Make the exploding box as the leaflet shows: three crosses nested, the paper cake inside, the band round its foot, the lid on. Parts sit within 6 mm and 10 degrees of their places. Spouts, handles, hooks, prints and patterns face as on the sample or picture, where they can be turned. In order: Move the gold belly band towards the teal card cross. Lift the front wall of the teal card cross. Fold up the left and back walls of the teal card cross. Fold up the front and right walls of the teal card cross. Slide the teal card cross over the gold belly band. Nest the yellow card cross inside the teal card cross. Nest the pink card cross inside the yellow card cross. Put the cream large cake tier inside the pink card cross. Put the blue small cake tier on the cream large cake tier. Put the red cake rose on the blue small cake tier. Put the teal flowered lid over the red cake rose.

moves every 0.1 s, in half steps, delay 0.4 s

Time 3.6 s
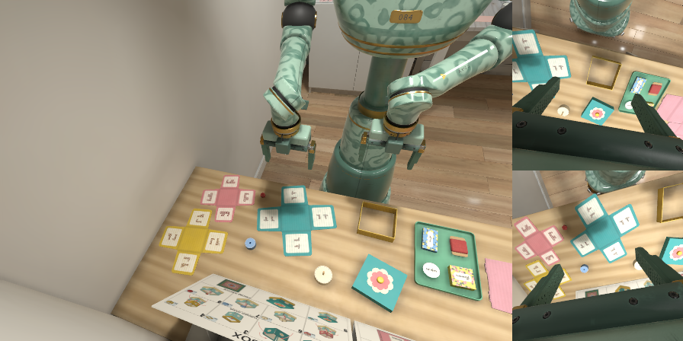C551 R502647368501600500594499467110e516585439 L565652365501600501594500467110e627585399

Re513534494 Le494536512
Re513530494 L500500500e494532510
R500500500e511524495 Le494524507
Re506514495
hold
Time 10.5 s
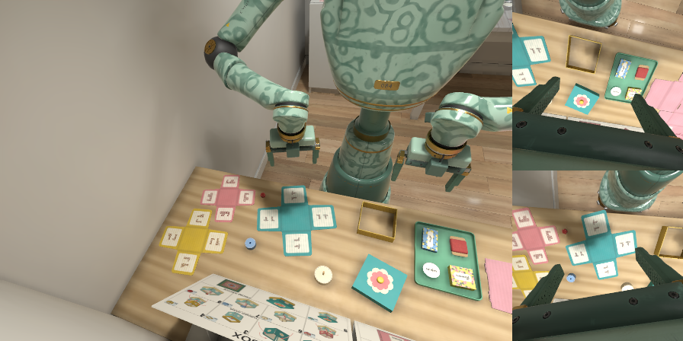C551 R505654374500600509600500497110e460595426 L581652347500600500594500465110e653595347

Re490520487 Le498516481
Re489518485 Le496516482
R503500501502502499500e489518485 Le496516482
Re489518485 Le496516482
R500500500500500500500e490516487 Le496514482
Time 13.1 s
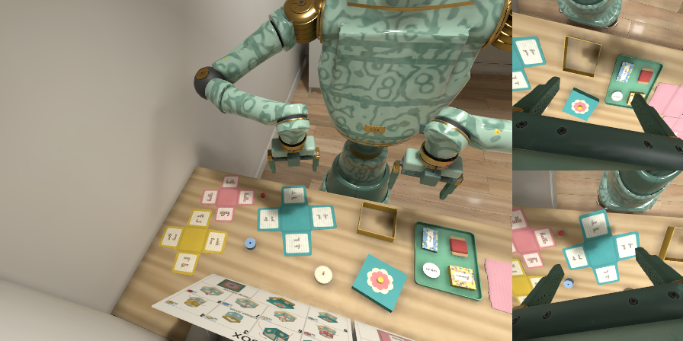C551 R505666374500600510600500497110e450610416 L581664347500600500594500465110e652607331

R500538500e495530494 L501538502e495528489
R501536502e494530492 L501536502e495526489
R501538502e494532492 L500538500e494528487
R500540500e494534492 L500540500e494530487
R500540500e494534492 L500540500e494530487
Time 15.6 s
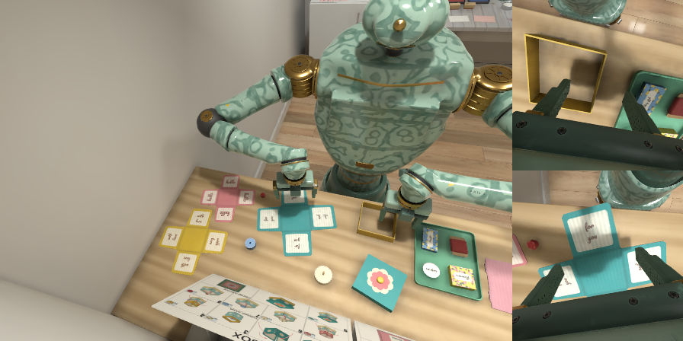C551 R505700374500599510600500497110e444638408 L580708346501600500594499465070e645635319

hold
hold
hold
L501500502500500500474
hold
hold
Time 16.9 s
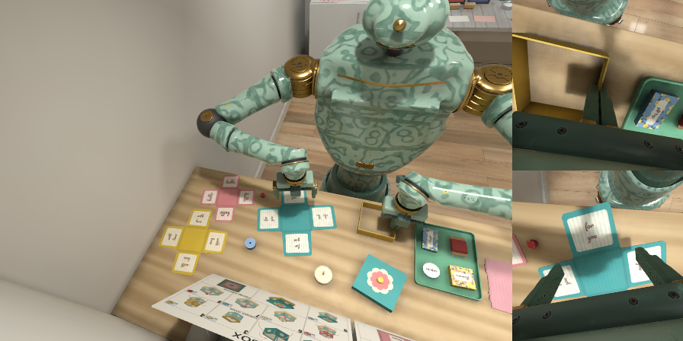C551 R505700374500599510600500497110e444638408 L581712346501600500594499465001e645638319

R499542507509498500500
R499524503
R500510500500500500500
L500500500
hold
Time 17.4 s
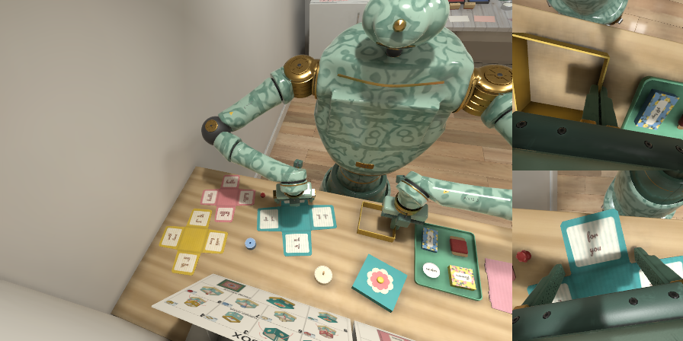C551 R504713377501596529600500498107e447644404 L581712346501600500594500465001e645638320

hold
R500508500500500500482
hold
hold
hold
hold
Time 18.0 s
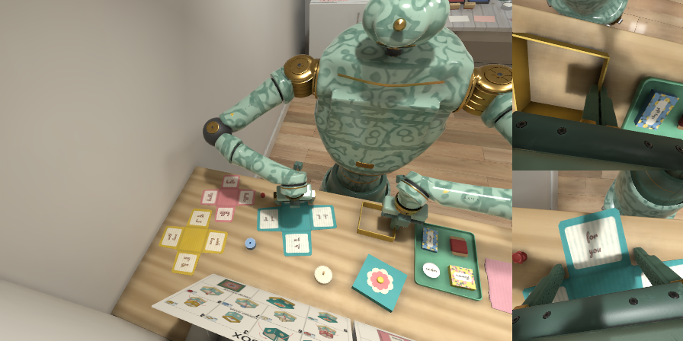C551 R504714377501596529600500498107e447644404 L581712346501600500594499465001e645638320

hold
R498486501
R496466502 L497496499
R488454503 L488478499500506500500
R473456508 L476458500500512500500
R446464517 L453452498500524500500
R422472522 L431456495500532500500
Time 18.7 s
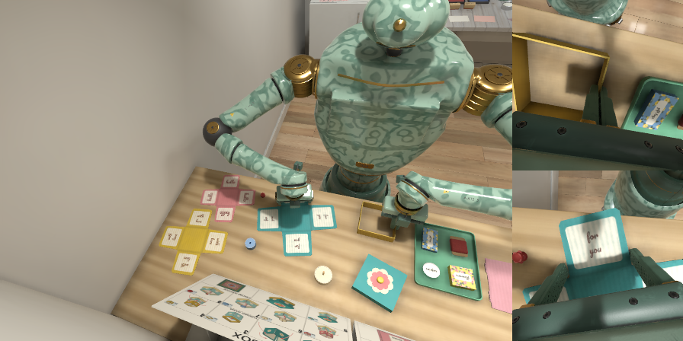C551 R504712377501596529600500498095e446642404 L581712346501600500594499465001e645638319

R409474523 L422464495500538500500
R413476526 L423472497500538500500
R428480521 L423492497500538500500
R449486513 L422512495498538501500e431528508
R472494507 L421526493498538501500
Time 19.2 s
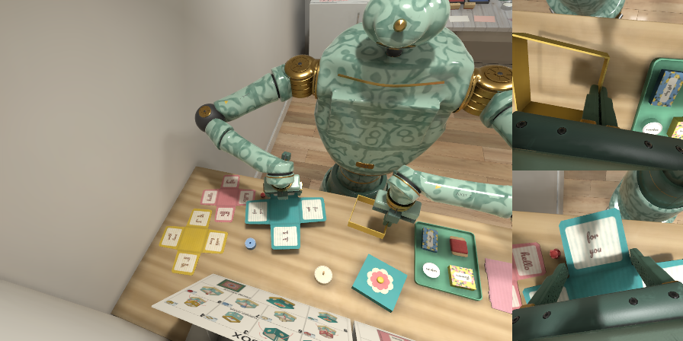C551 R490702380501596529600499498095e440634419 L568702345501600500585500447001e631631317

L422530495500538500500
L427530495501536502500
L436532495499532503500
L458534496499520503500
L479534499498510501500
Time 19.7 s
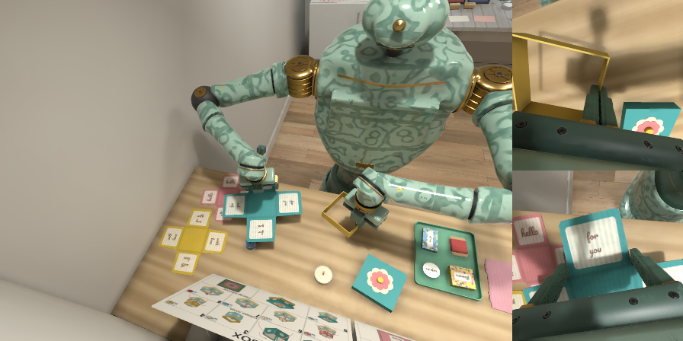C551 R475698384501596529600500498095e438632429 L547703343501600500560499420001e611637320

L496522500
hold
hold
hold
L500500500500500500521
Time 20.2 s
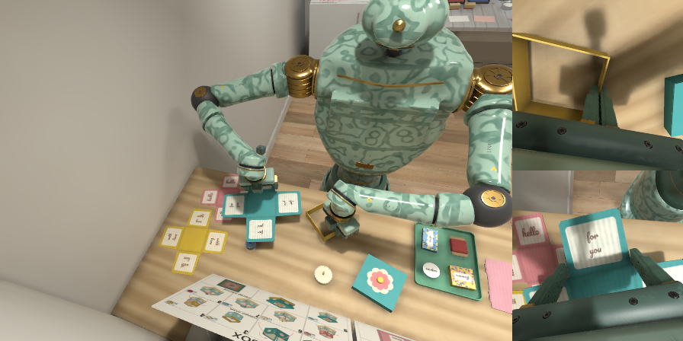C551 R476698384501596529600500498095e438632429 L535712343501600500543499410001e603644324

hold
hold
L503500501
L503496501
L501472502
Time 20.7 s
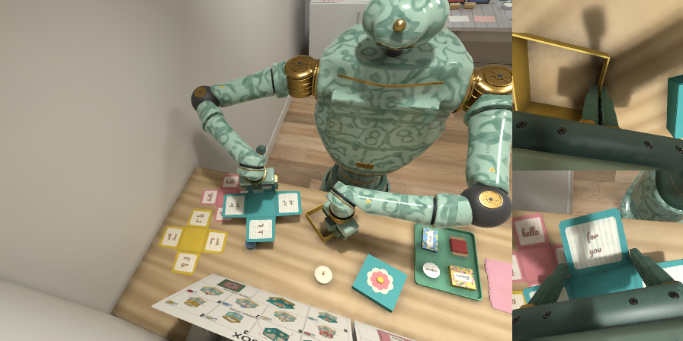C551 R476698384501596529600500498095e438632429 L535712342501600500543500410022e603644324

L503448501499502503500
L512442501499512507500
L523450502500524513500
L528458502501528515500
L528462502499530516532e556504487
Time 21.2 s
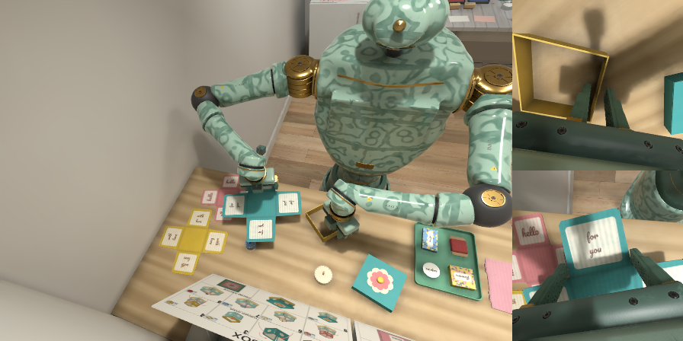C551 R476698384501596529600500498095e438632429 L535706343500600499542499409022e604640323

L528462502499530516500
L529464504501530515500
L529462504501530515500
L527462505499530516500
L527462505499530516500
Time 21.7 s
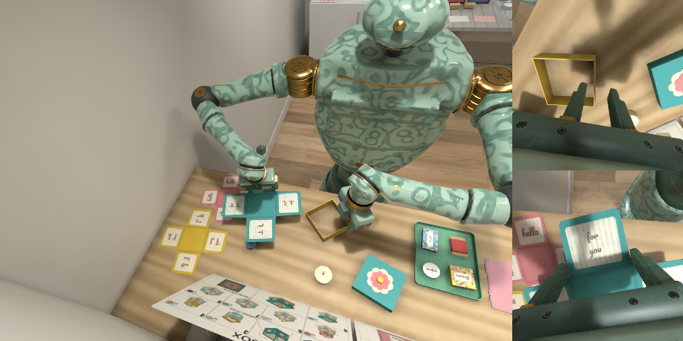C551 R476698384501596529600500498095e438632429 L542695343485599500518503402054e618638319

L529462504499530516500
L529464506499530516500
L529464506501528515500
L527466505500526513500
L522470505500524513500
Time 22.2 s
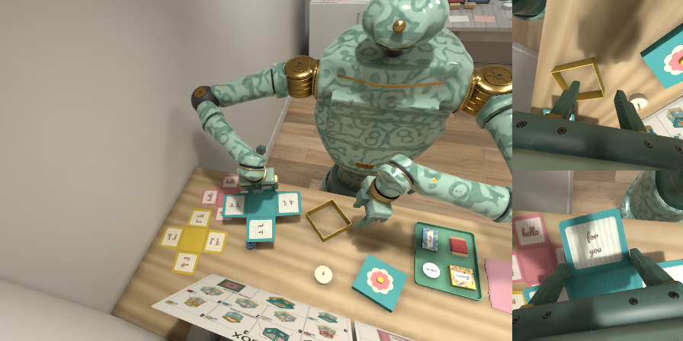C551 R476698384501596529600500498095e438632429 L550684344471596506489502401054e634638318

L512482503
L504494503501504502500
hold
L500500500
R506498499
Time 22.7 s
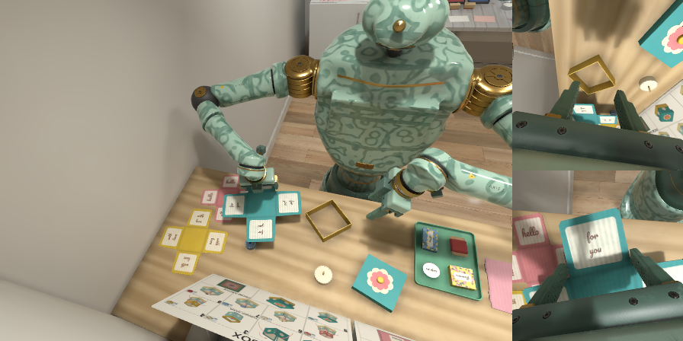C551 R476698384501596529600500498095e438632429 L556676345461591513467499406054e645639320

R530498493500492500500
R556500482500484500500
R580500473500476500500
R596500470499472498500
R603500469499470498500
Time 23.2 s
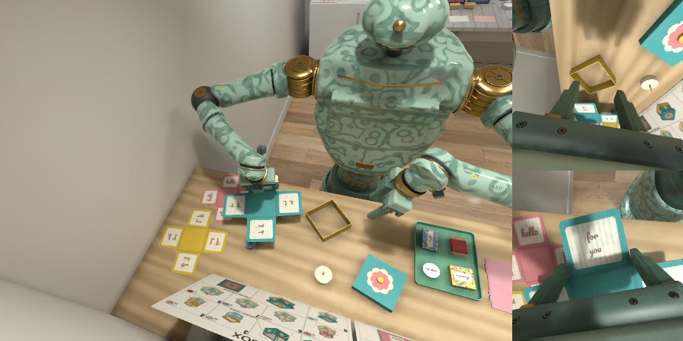C551 R478698383500596529600500501095e438632427 L556676345462591513467500406054e646639320

R602500467499470498500
R602504467499470498500
R598510469500472500500e568522401
R583514474500478500500
R562518482499484498500
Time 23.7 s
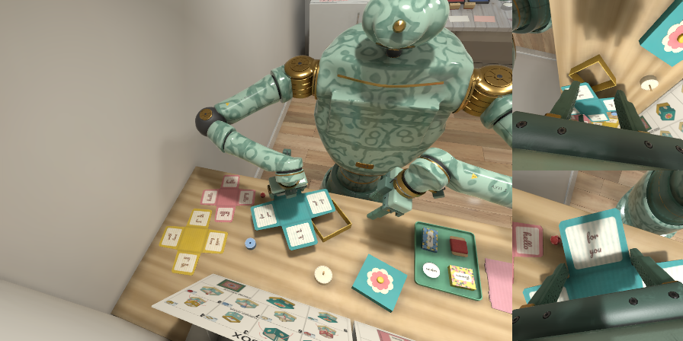C551 R503698375492596528596500526095e447635399 L556676345462591513467500406054e645639320

R531512492499490498500
R510504498
hold
hold
R502506504498502501500
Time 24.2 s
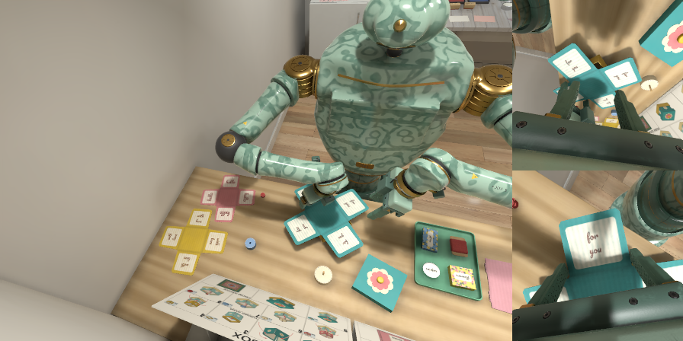C551 R522702369487596526590500544095e462640381 L556676345462591513467500406054e645639320

R504512505
R504514503498500501500
R502512499
R500508500
hold
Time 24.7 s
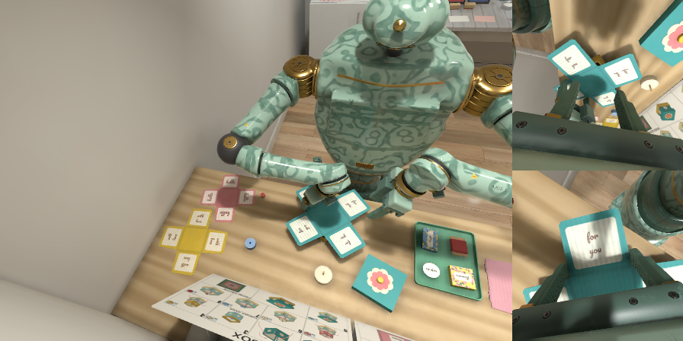C551 R523703370487596526590500544095e462641381 L556676345462591513467500406054e646639320

hold
hold
R501498502500500500512
hold
hold
R500500500
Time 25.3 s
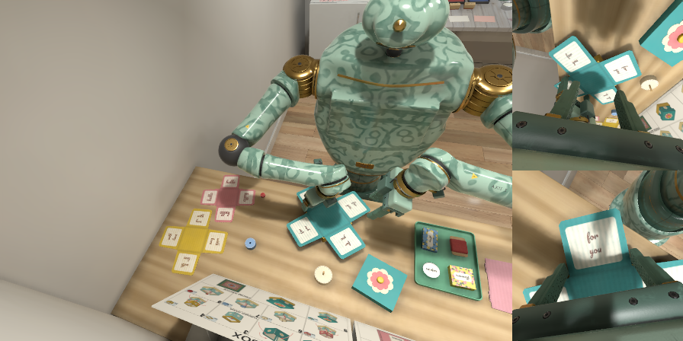C551 R523705370487596525590501544095e462642381 L556676345462591513467500406054e646639320

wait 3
R501488502
R502480499499498498500
R505484491495490494500
R510494484488480488500
R513498481486474485500
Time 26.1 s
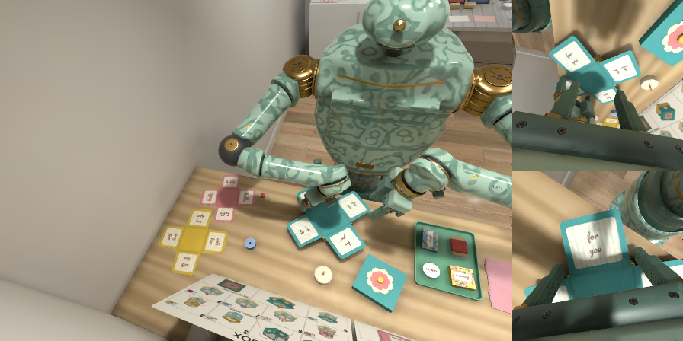C551 R523705370487596525590501544107e462642381 L556676345462591513467500406054e646639320

R515498480486472485460e494530516 L501502502
R514498478484472485460 L504520500502500504500
R514500478484474485460 L508542498502500510500
R515498480486474485460 L512556497505502515500
R516498482486472485460 L514564498505502515500
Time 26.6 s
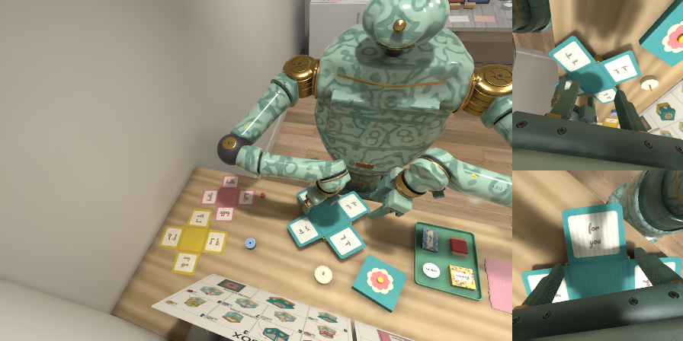C551 R525702366493599516582497557107e461645383 L556676345462591513467500406054e646639320

R515498480485472483488 L514568498505500515500e549566543
R515498480485474483500 L512566497505500515500
R515498480484474485500 L512556497506500513500
R516498482484472485500 L508544498504500509500
R516500482486472485500 L501544502501500506500
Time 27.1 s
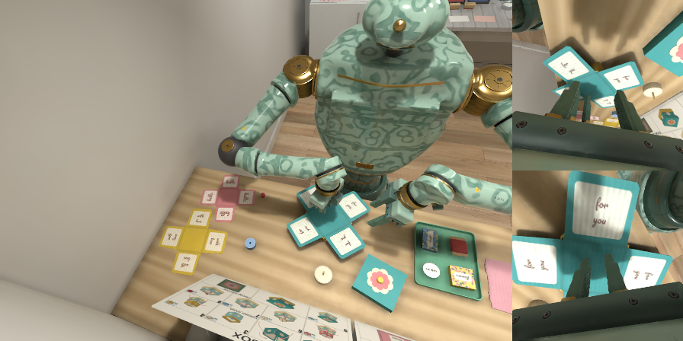C551 R529702360505600502563495577021e459652389 L558690344452586517466500406054e657654328

R516504482486474485500 L491550504
R512518488490482487500e504536527 L483546506
R506528493495490494500e507536523 L477538508
R501520497496496497500e504520514 L476522509
L478506510
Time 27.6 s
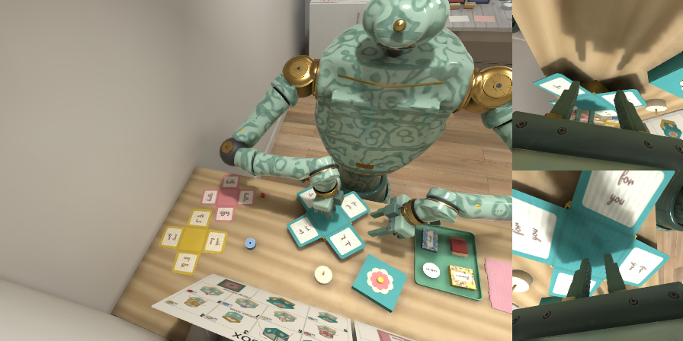C551 R533702355521597492541498591021e458659394 L560704344445581520466500406054e662664335

L486476504
L494450501
L496438502
L493434503
L476446509
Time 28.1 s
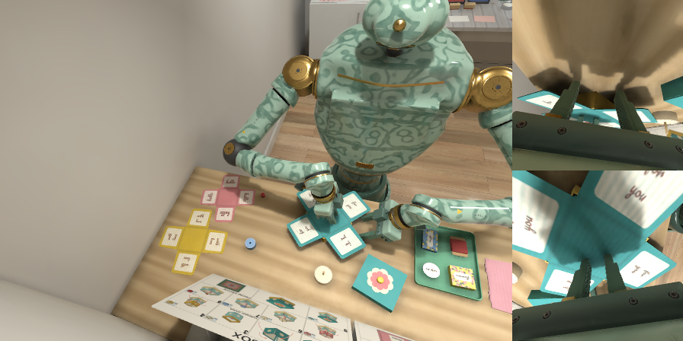C551 R535705353527596490535501594021e459663398 L554711346445581520466500406054e657667335

L459466515
L450484520
L453494518
L470500512
L493498503
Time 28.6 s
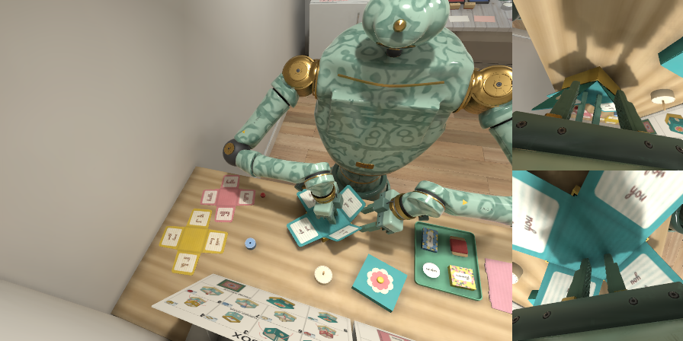C551 R534705353526596490535501594021e459663398 L550697347445581519466499406054e650662329

L515488495
L531476490
L536468487
L536466487
L525464492
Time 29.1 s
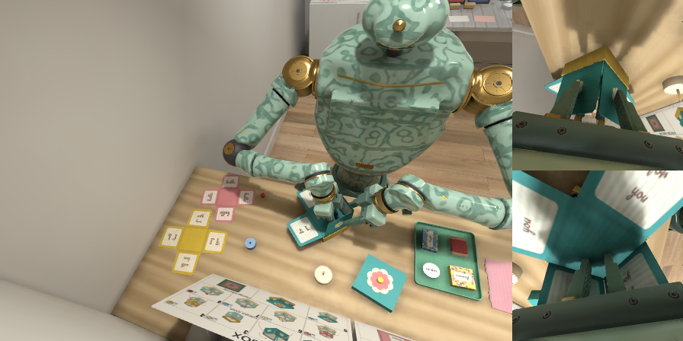C551 R534706353527596490535501594021e459663398 L543695350445581520466500406054e645662328

R501498502500500500500 L508468498501500497500
R492480506499500498500 L483490506498500492500
R478462510497500493500 L464514513496500486500
R451468519495500485500 L451526519494500483500
R427484528493500477532 L448532520493500481468
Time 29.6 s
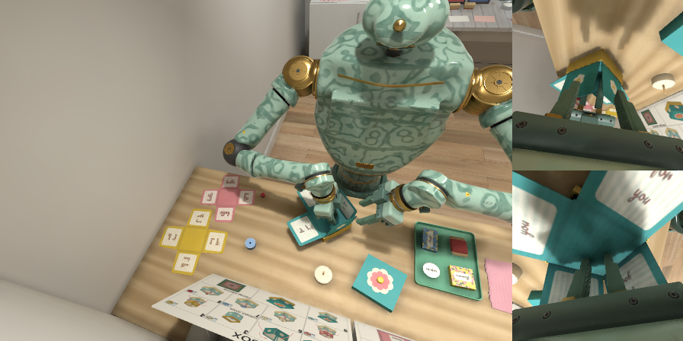C551 R535706353526596490535501594021e459663398 L551686347445581519466499406054e651655326

R413494532490500474500 L446532521493500481500e410502496
R413494532489500472500 L448532520491500482500
R418494532490500474500 L448530520491500482500
R419498530492500477500 L449532518493500481500
R432504524494498487500 L457532516495498485500
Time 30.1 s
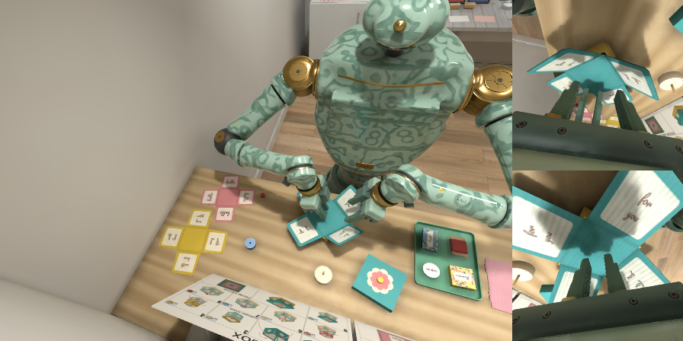C551 R522700358539591485535500594045e447658419 L540692351457589516466500406054e630654323

R450510520 L467536514495498489500
R475508512 L481536507497500493500
R491502504500500500500 L493536503
L498522501
hold
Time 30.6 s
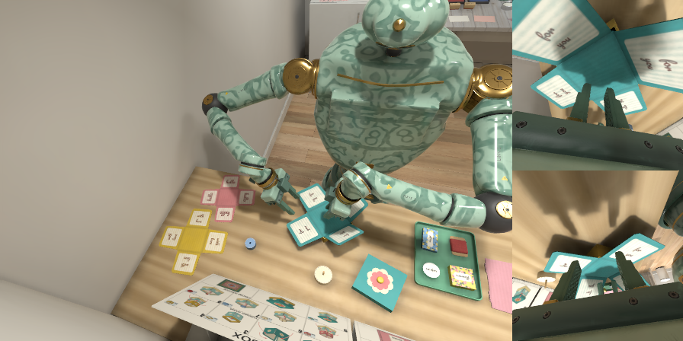C551 R501700365555581479535501594053e441645443 L527701356472595510467500406022e608653326

hold
hold
R505524497 L501506502
R512546497 L501508502
R517548494
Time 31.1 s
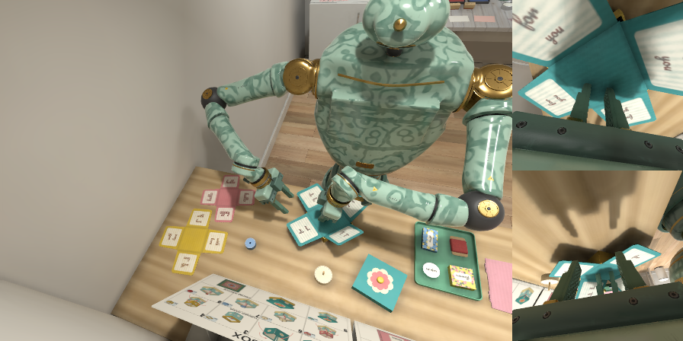C551 R499701366555581479535501594053e440644444 L525706356474596509466500406022e607655327

R523538492
R524524491
R523506492501502502500
R514478496
R505452497
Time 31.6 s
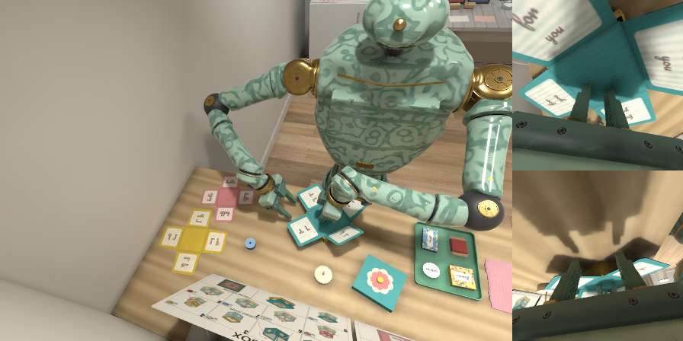C551 R503710365556581479534501594053e442651441 L525706356474596509466500406022e607655327

R502436499
R507434497
R524448491499500498500
R543466484
R557484480
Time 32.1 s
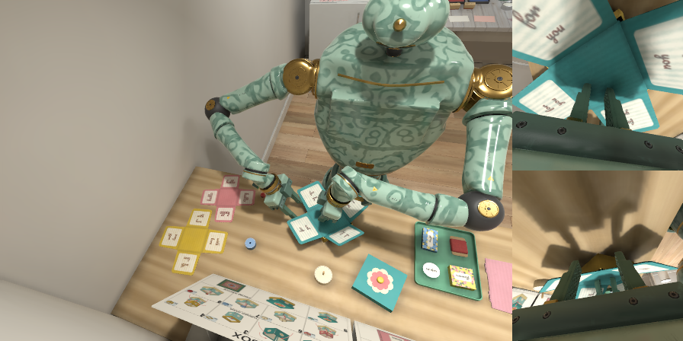C551 R506703364554581479535501594052e442650439 L525706356474596509466500406022e607655327

R562502477
R552512484
R497500499500500500500 L499502498500500500500
L499502498
R496500500499500498494
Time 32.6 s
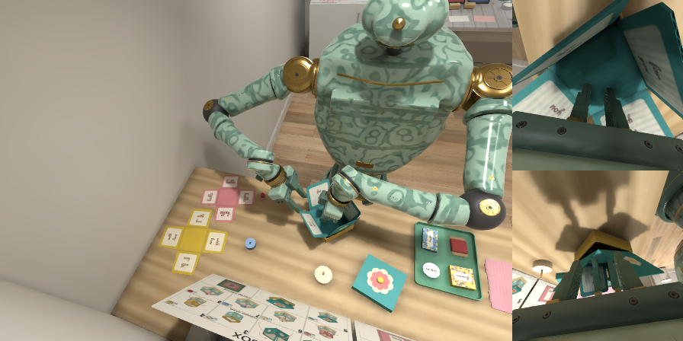C551 R512693361553582479535501594047e442651432 L527706356476597508466500406022e608654326

R505498502499500498500
R502498499
hold
R495504504499500498509
R477512513498498496500
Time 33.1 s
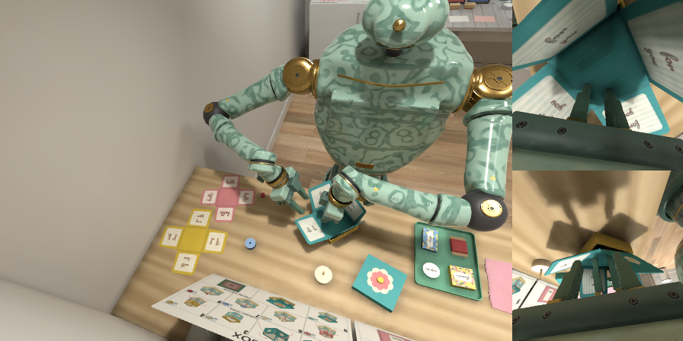C551 R512693360553582479535501594047e442650432 L527705355477597508466500406022e607654326

R463522520 L500502500
R462530518 L500504500
R471532514 L502506499
R486520507 L504508498
L504512498
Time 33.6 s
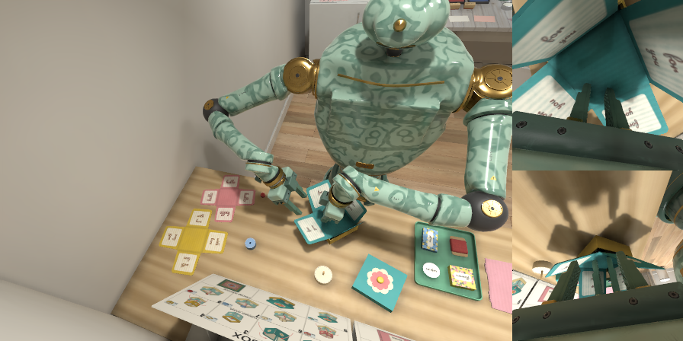C551 R507696363555581479534501594056e441648438 L527706355477597508466500406022e607654326

R500500500
hold
hold
L504508498
L505504497
L505500497
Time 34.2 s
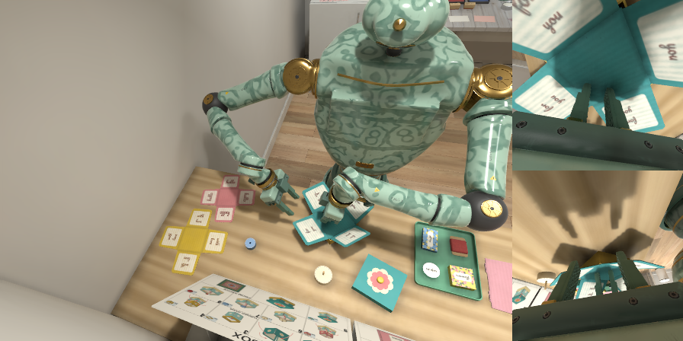C551 R503701364555581479535501594056e441647441 L527706355476597509466500406022e608655326

L506496499500500500500
L511492499502500504500
L517492499501498506500
L513498498
L504506500
L500512500
L500514500
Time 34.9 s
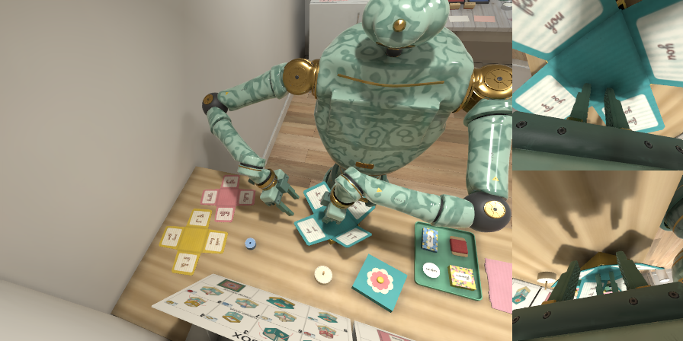C551 R503701364555581479535501594056e441647441 L529705355474596509466500406022e611655325

hold
hold
hold
hold
R505520497501498497500
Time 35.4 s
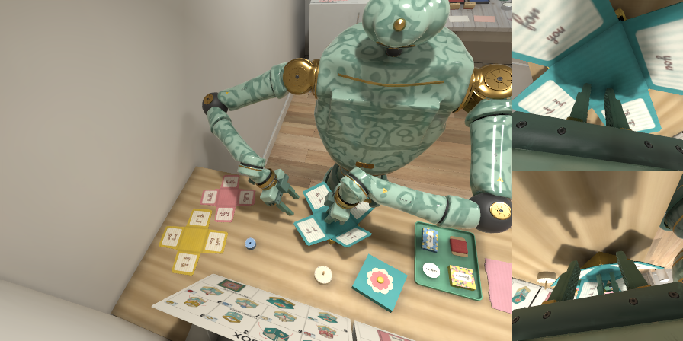C551 R504700364554581479535501594056e441647441 L530706355473596509467500406022e612655325

R513538494
R518538491
R524528491 L500512500500500500500
R524516491
R523502492
R514480493
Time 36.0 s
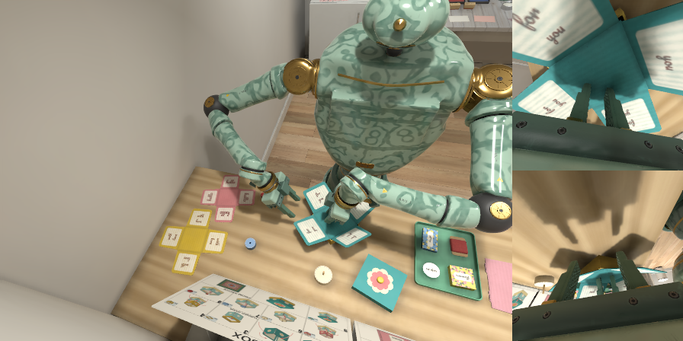C551 R505706364556581480534500594056e443652439 L530706355473596509467500406022e612655325

R507464497
R504460498
R507462497
R514468496
R521472492
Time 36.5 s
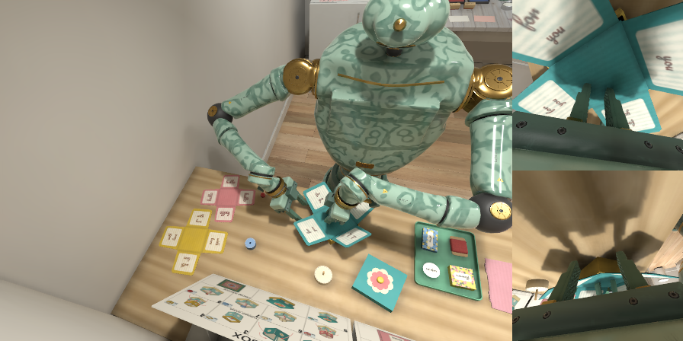C551 R511706362556581480534501594056e443654435 L530706355473596510467500406022e612656325

R528478489
R534484488
R538490486
R535494486
R523498492 L501510502
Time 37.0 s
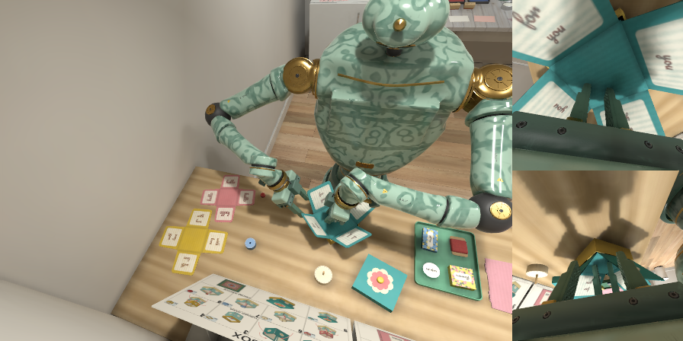C551 R514697360555581480534501594056e443653431 L530706355473596509467500406022e612656325

hold
hold
hold
hold
L501514502498500496500
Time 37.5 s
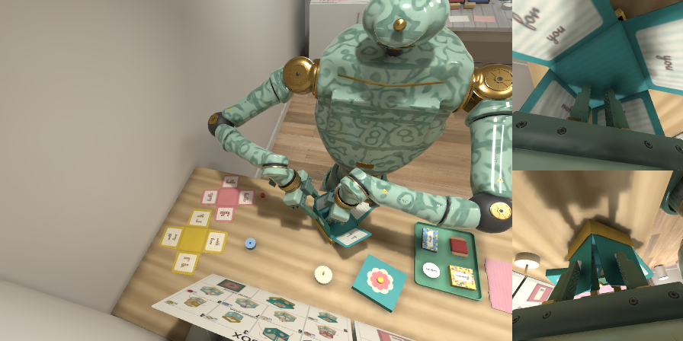C551 R522695358555581480534501594057e445657425 L530706354473596509467500406022e612656325

L501520502498500492500
L501524502498500492500
L501526502498500492500
L501526502
hold
hold
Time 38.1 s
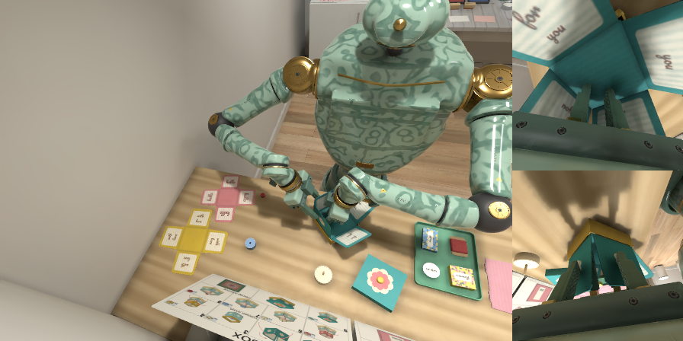C551 R522695358555581480534501594057e445657425 L530707354476597508467500406022e610654326

R506500495 L501526502
R512502492 L501528502
R508502494
hold
hold
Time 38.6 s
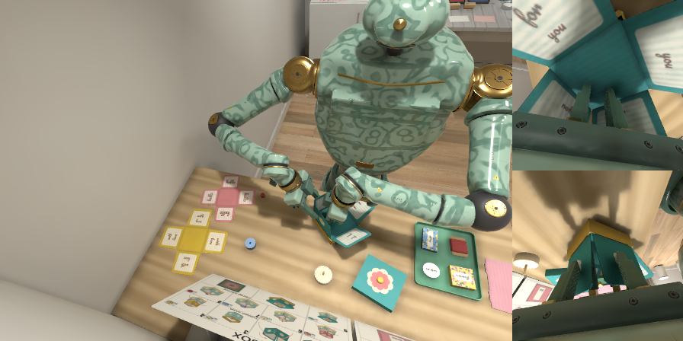C551 R522695358555581480534501594057e446657424 L530707354478597508467500406022e609654326

hold
hold
hold
hold
hold
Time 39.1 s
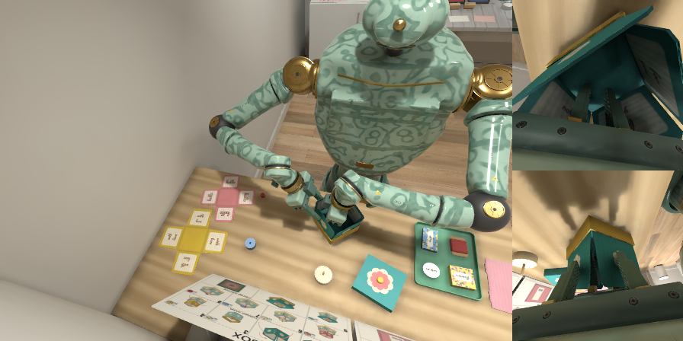C551 R523695357555581480534500594057e446658423 L530708355480597510467503406022e609655326

L500504500496500497500
L500508500497500495500
L500510500497500493500
L500510500497500493500
hold
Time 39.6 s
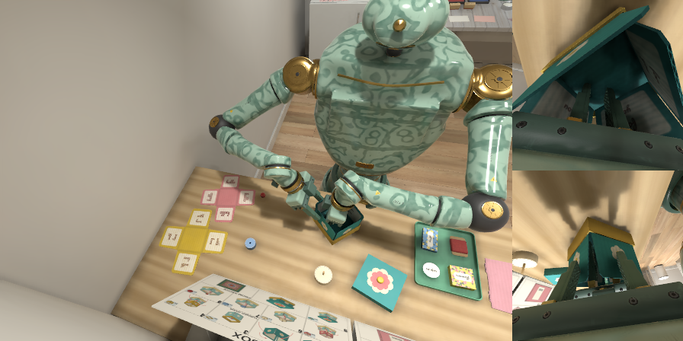C551 R523695357555581480534501594057e446658423 L530710355479597508467501406022e609656326

R502500499
hold
hold
R496498502
R478486510 L501506502498500496500
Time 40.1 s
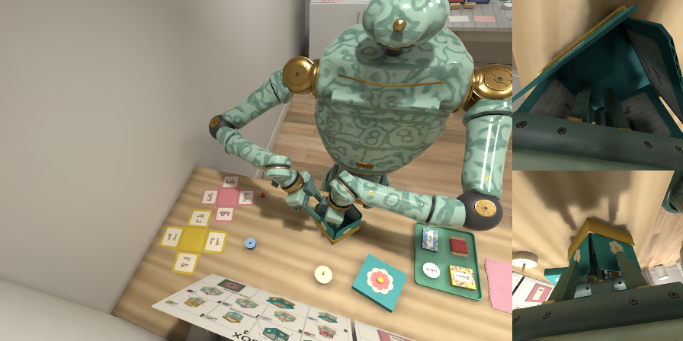C551 R523695357555581480534501594056e446658423 L530713355484599506467500406022e606655327

R458472518 L501510502497500495500
R449460522 L500512500497500493500
R448456520500502500497 L500512500498500492500
R442462512505510502500
R434472505512518506500 L500508500
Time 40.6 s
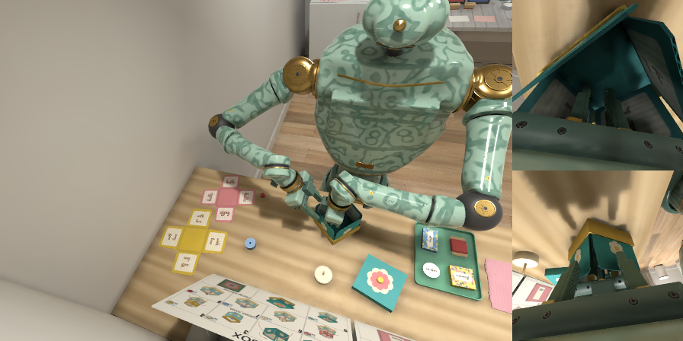C551 R520694358555581480534501594056e444654427 L530713355486599505467500406022e605655328

R428490499512526507500
R425506496515530508540
R422516495518530509540
R422516495516530510525
R423514497516532510500
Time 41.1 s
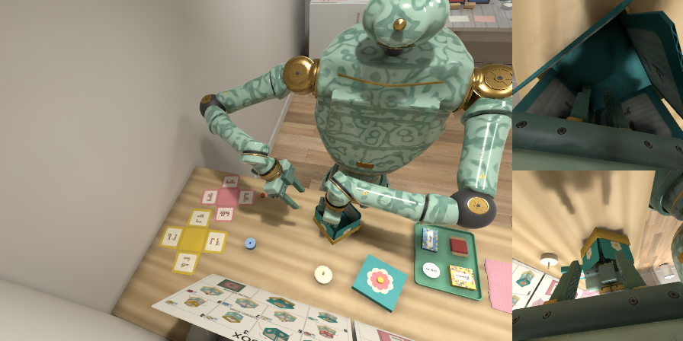C551 R504684361551583478543497590053e440642437 L530714355490599504467500406022e603654328

R423514497516532510500
R421516498516532510500
R421514498516532510500
R423514497516532510500
R425514496516530510500
